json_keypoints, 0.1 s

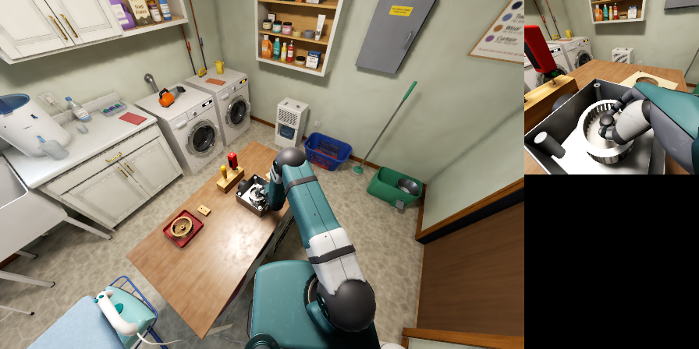R 589 236 75, 22 64 -74, 91 -41 -8, 13, tips 15 28 124, 16 65 125, 6 45 63. Base. Camera 17 178 955, 63 4 -78, 6 -100 0
{"arm": {"points": [562.9, 159.0, 163.4, 574.3, 242.6, 76.5, 603.9, 229.4, 73.8], "thumb": [14.7, 27.7, 123.8], "index": [15.6, 65.5, 125.1], "middle": [6.4, 44.9, 62.6]}, "base": [0.0, 0.0, 0.000]}

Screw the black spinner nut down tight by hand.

{"arm": {"points": [562.7, 159.5, 163.2, 579.7, 240.4, 75.6, 598.0, 232.3, 74.0], "thumb": [17.0, 37.7, 121.3], "index": [16.9, 55.3, 122.5], "middle": [6.4, 45.0, 62.4]}}
